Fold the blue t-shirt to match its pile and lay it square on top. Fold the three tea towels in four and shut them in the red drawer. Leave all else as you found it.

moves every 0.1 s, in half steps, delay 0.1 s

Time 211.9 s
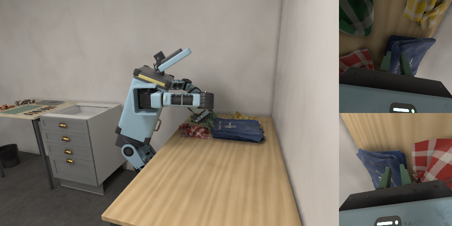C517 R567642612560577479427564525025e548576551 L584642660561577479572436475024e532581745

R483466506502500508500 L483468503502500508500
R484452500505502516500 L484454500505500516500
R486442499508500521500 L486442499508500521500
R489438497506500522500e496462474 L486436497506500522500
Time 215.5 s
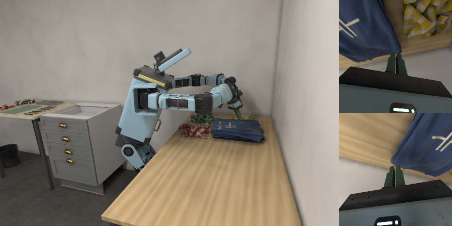C517 R611620581542590492488514598005e540574524 L636620654539590480570485570004e554570711

R529520478509530488500 L536522506486472497500
R527524479509528488500 L535526507488472496500
R525522480509526488500 L535522504487472494500
R524522481507524489500 L533522504487476494500
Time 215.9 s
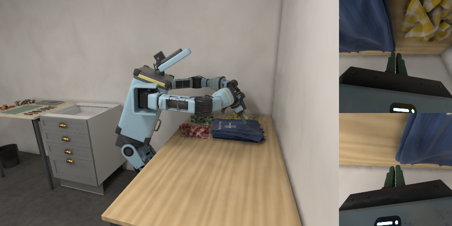C517 R617625576548587488511507599005e540578524 L645625655545587480552492585004e555575707

R522526482505522490500 L531524505489478493500
R521526485505520490500 L526526505490480495500
R518526487504516491500 L523524503491484494500
R515526491502512492500 L519526500494488494500
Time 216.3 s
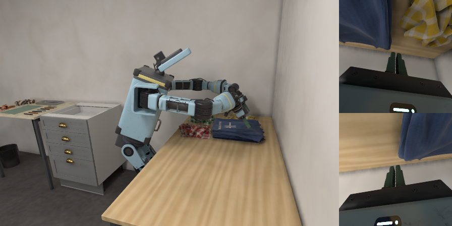C517 R622631572552584484528501596005e540582525 L651630656552583481537498593004e555579704

R512528493500508493500 L514528501497492495500
R509530495500504496500 L512528500497496495500
R508530498498502497500 L509530499
R504534500498500497500e500510504 L506530499499500498500
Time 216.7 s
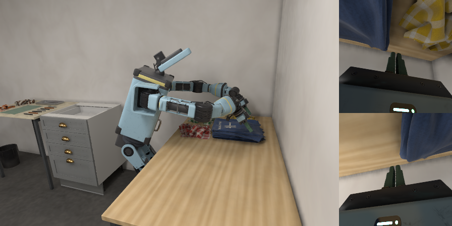C517 R624636571555581481533500594005e540585526 L654636656556581481532500595004e555582702

R504534500 L505532497500500496500
R506534499501500497500 L503536498
R504538500 L503534498499500498500
R503540501499500498500 L503536498
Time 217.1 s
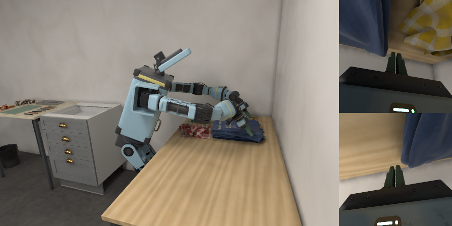C517 R626645571557580481533499594005e540590528 L655644655557580481532500595004e555587699

R503536501 L502534496
R501522502 L499522498
hold
hold
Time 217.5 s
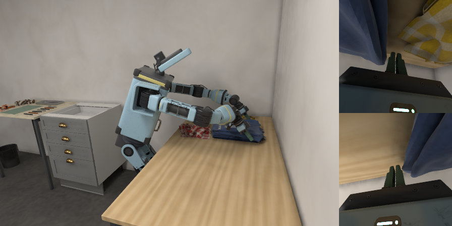C517 R626651571557580480533500594005e540592529 L655650655558579480532500595004e555590697

L500500500
R500500500
R501500506 L499500494
R506500513 L495500489
R505500516 L496500486e502492496
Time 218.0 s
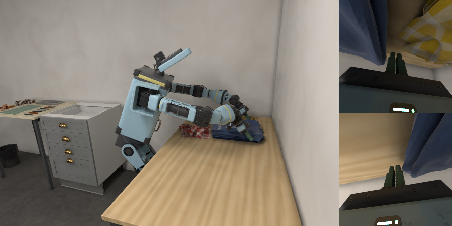C517 R626651571557580480533500594005e540592530 L655650654558579480532500595004e555590697

R505498516 L496500486
R507498515 L496500486
R507498515 L494502487
R505500516500498500500 L494502487
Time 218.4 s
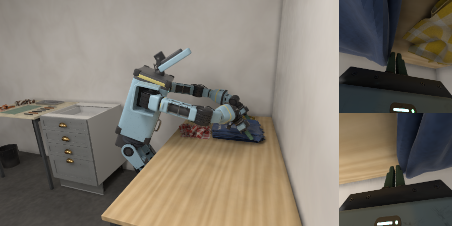C517 R628651575557580480533500594004e541593534 L654650651558579480532500595004e555589696

R505500516 L494500487
R505500516 L495500484
R505498516 L496500486
R504498514e505492511
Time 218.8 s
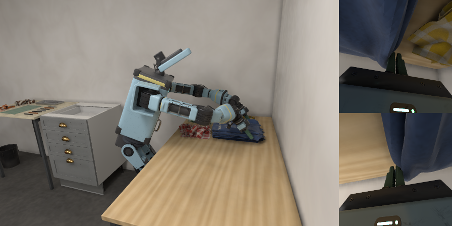C517 R629651578557580480533500594003e542593537 L653650648558579481532500595004e555589695

hold
R500500512502498499500
hold
hold
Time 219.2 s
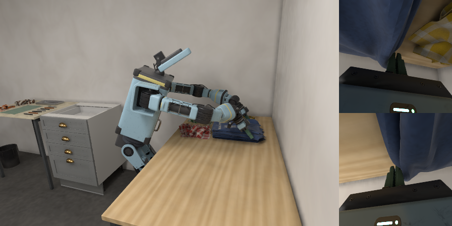C517 R629650578557579479533501594003e543592538 L653649648558579481532499595003e555589695

R498502504 L500504500498502501500
R496500498 L502504508
R493500493 L504502514498502501500
R493498488503498501500 L505498516
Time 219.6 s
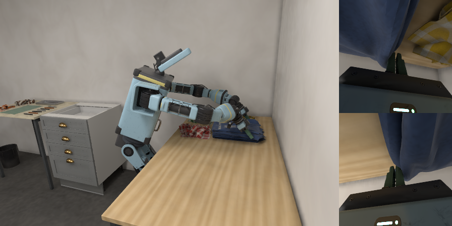C517 R629650578557579480533500595004e542592536 L653650649557580480533500594004e555589696

R494494490 L502494511
R495490491 L500490507499500503500
R492478498501500502500 L496480505500500504500
R487466498502500503500 L490468506502500503500
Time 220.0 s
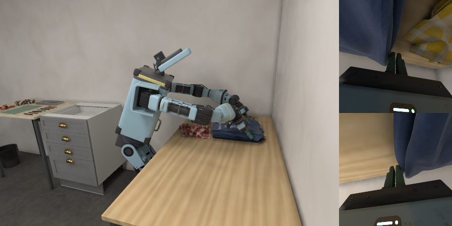C517 R627648576557580481532499595005e541591532 L654648652556580480533501594004e555588697

R482456502501500506500 L484456508503500505500
R479448504502500508500 L480448510502500508500
R477444505502500508500e501466486 L477446509501500509500
R474446504504500510500 L476448507504500510500
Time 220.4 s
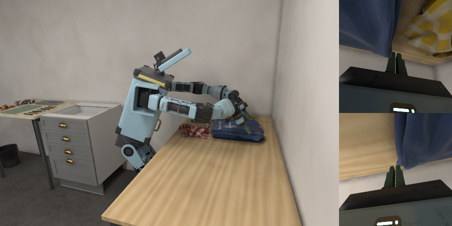C517 R623638576554583483532499595005e541585529 L650638653553583481533500594004e555581704

R472450508504500510500 L474452507504500510500e499462522
R470454512502500511500 L471456506504500510500
R464458515502500511500 L467458508504500510500
R460456520505500511500 L463456504502502511500
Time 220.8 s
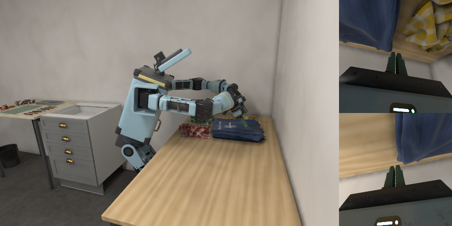C517 R617628578548586485532499595005e541581527 L645629655547586484533500594004e555576707

R455458523506500513500 L460458503502500511500
R451458527503500512500e502474503 L455458499505500511500
R444460532504500514500e503474505 L450458498506500513500
R439460535505500516500e504478507 L445458498504500514500
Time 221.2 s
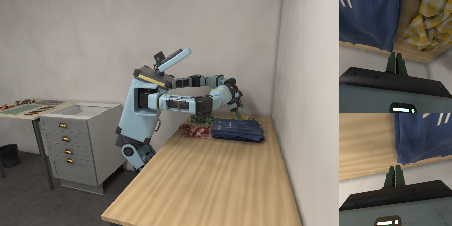C517 R606617584539591488531499595005e541574527 L634618655540591486533500594004e553568713

R434462538505500516500e506482513 L441460499504500514500
R433458543505500516500e507482515 L437458496504500514500
R428458547506500517500e507472519 L433460494504500514500
R423462550506500517500e506460517 L430462493505500516500
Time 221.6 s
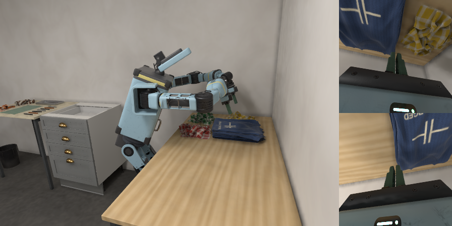C517 R591608593528596492531499595005e543570530 L621609655530595489533500594004e551562718

R421458551506500517500e502442515 L428456493505500516500
R418466550505500520500e502444522 L423464493506500517500
R445474536504500514500e499460514 L449472494503500512500
R479490515 L482490497
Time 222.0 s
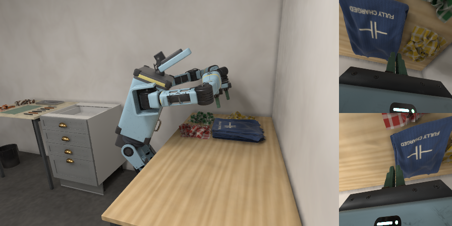C517 R574599603516599495531499595005e543559533 L605599654520598493533500594004e549557720

hold
hold
hold
hold
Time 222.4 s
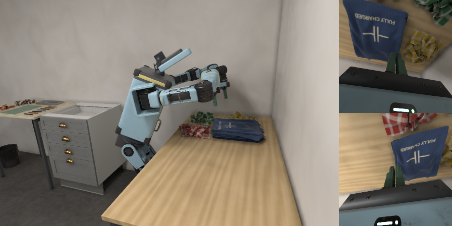C517 R573599604515599496532499595005e543559534 L604599654518598493533501594004e549557720

R494510501501488502532 L483510503501512502532
R487522506500476504500 L469520507503524505500
R483526506500470504500 L466522509504526507500
R483524506500470504500 L466520509503528505500
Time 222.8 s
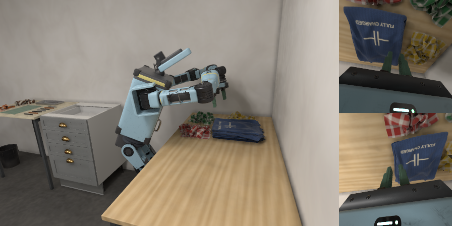C517 R571602605513599498520500598033e543561533 L600602655515599493544500590033e548559723

R484522505500470504500 L467520508503528505500
R485524507500470504500 L467522508503528505500
R486524504500470504500 L467522508503528505500e492506517
R486524504500470504500 L469522507505528504500e492502514
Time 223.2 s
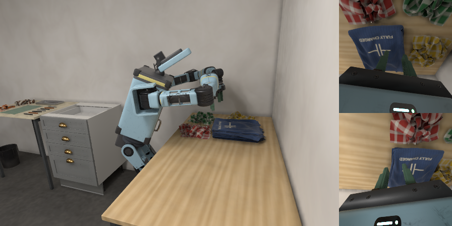C517 R567607606510599501496499600037e543565532 L592607657510599492562500579036e546561727

R484524505498470504500 L471522506505528504500
R484524505498470504500 L471524506505530504500
R487524506499470503500 L471524506504530502500
R488524503499470503500 L472524508504530502500
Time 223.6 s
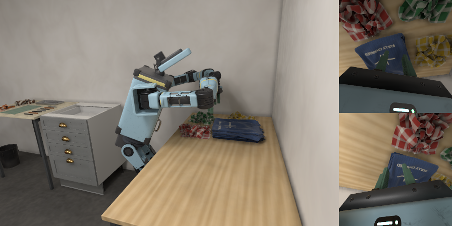C517 R564613607507600502473500596037e543569531 L586612658505600494578500562036e545563730

R486522504499470503500e500506500 L474522507504530502500
R487522506499470503500 L475522506504530502500
R489522505498470504500 L475524506504530502500
R488526503497470502500 L475524506504532502500
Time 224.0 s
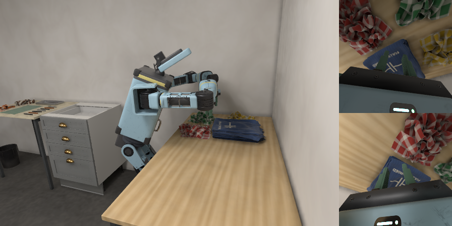C517 R561618608504600503452499587037e544571532 L580617660503600496590499543036e543566732

R488524503498468501500 L477524505503532501500
R489522505499468503500 L477524505503532501500
R490524504499470503500 L477524505503532501500e496504505
R490524504498468501500 L477526505503532501500
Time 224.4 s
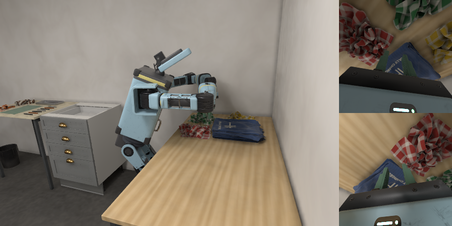C517 R559623609502600502432499573037e544574532 L574622661501600497598499519036e542568734

R489524502498468501500 L479524504503534501500
R489524502498468501500 L480526505503534501500
R489522502498468501500 L482526504503534501500
R490522504498468501500 L480526503503534501500
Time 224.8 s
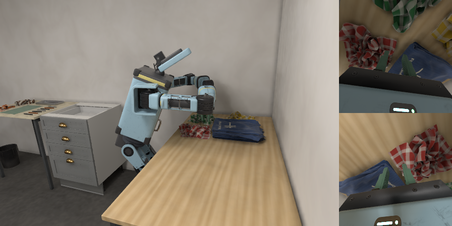C517 R556628609500600501416499554037e544577533 L570628662500600499600500493036e541571735

R492524502497468499500 L482526502502536499500
R492524502497470499500 L485524502502532499500
R494514501500482500500 L490514504500520500500
hold
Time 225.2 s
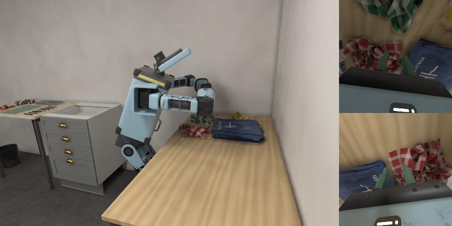C517 R554633610500600500406500533037e544579533 L566633663500600500595500468036e541573736

L500500500
hold
R502502499 L500502500
R503516498 L499516498
R502532496e499510498 L498532497e504508495
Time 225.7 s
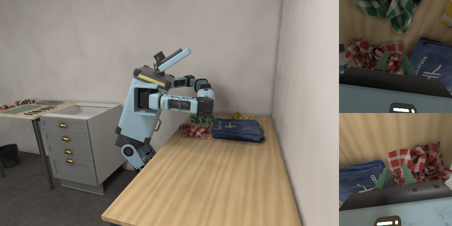C517 R555634610500600501405500533037e543580533 L566634663500600500594499467036e541574736

R504538495 L496538498
R505538497500500500500 L498536497500498500500
R502538496 L496538498
R502538496 L499538498
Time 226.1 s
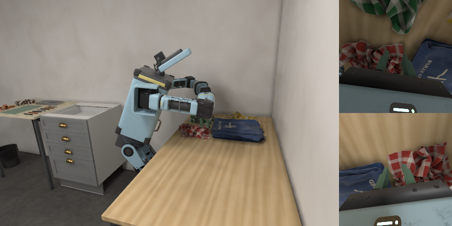C517 R555642609500600500406500533037e543584533 L565642662500600500595500468036e541577735

R502538496 L499538498
R501540497 L499538498
R502538499 L499538498
R502538499 L500538500
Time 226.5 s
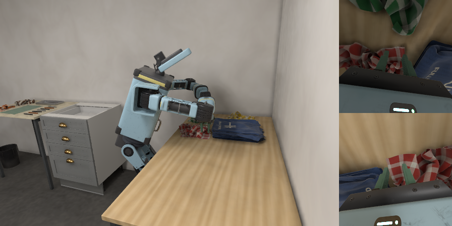C517 R555651608500600500405500533037e542589533 L565651662500600500595500468036e541581734

R502538499 L500538500502500499500
R500536500 L499536498
R499522498 L500522500
hold
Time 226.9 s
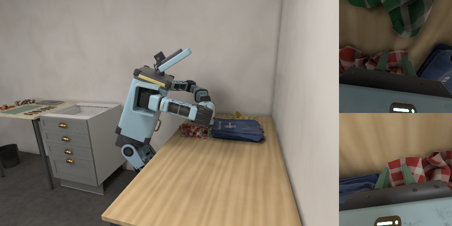C517 R556658608500600500406500533037e541592533 L565658661500600500595500468036e542585733

R500500500
L500500500
hold
R500502500 L500502500
R500504500 L500504500
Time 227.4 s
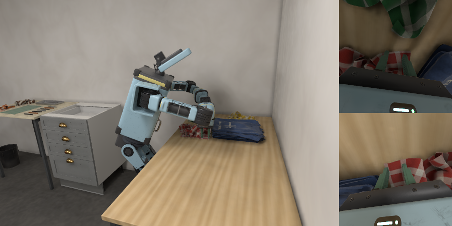C517 R556659608500600500405500533037e541593533 L565659662500600500595500468036e542585733

R500506500 L500506500
R500506500 L500506500
R500506500 L500506500
hold
hold
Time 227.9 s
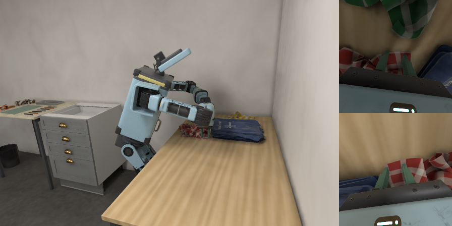C517 R556660608500600500405500533037e541593533 L565660661501600500595500468036e541586733

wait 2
R498506501500500500491 L498504501499500503491
R494506501 L494504501
R492504502500500500491 L492504502500500500491
R490504504498500501491 L489504505500500500491
R490506504498500501491 L489504505501500502491
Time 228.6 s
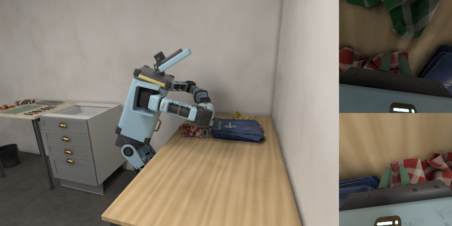C517 R554660609500600500405499533019e541593533 L564659662501600500595499468019e541586734

R490506504500500500492 L489506505501500502491
R489504502500500500494 L490506504501500502494
R489506502 L489504505501500502496
R494506501500500500497 L490506504501500502497
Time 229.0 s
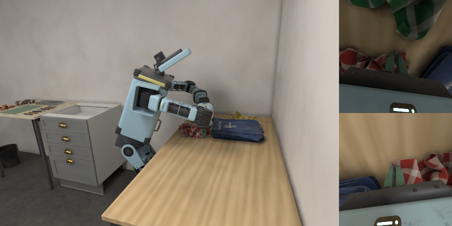C517 R553660609500600500405500533005e541594534 L562659662501600500595500468008e540586734

L495506503501500502497
hold
hold
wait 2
R492474502 L492476502
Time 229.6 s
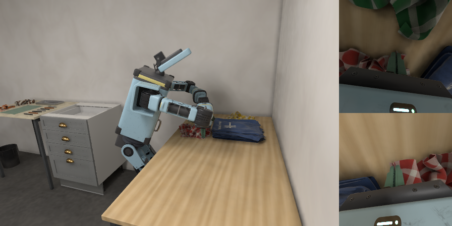C517 R552660609500600500405500533003e541594534 L561659663500600500595500468002e540586735

R488444503 L490448504
R490430504 L492434502498500501500
R492434502 L490438504
R495436499499498498500 L494440501500500500500
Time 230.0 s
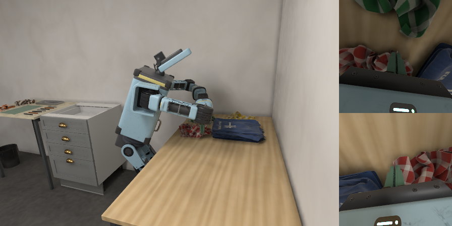C517 R550650610500600500405500533003e542589533 L560650663500600500595500468002e539582737

R495438496499496498500e506458499 L495442499499498498500e497468507
R494440494498494497500 L493444500498496497500e496468505
R493440493498492497500 L493444500498492497500e496472505
R492442491497492495500 L492446498500492496500e498474504
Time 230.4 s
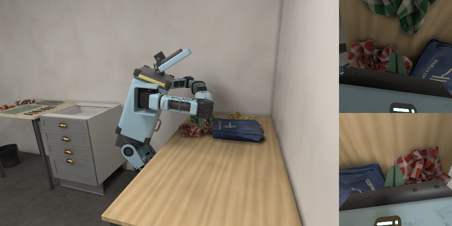C517 R549636609502600499405502530003e543581533 L558637663502600499595498469002e538575739

R494444490499492494500 L495448499500492496500
R494444487499492494500 L496446498499492494500
R493446485499492494500 L496448498499492494500
R494444487499492494500 L498446497499492494500
